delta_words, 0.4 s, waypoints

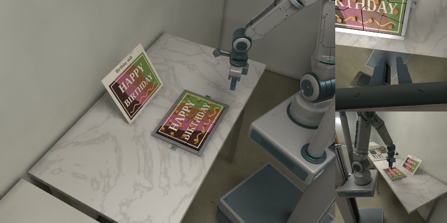R 268 942 1028, 0 100 0, 28 0 96, 19. Base. Camera 1124, 0 73 68, 100 0 0

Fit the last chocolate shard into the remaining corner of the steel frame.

done
